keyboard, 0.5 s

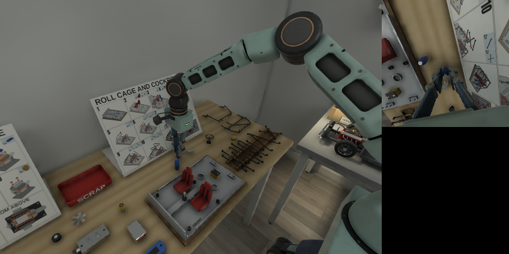R -29 552 604, 0 100 0, -68 0 74, 18. Base. Camera 596, 2 59 81, 100 -4 0

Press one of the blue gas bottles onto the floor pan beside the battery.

> d34 r51 s44 q1 x18
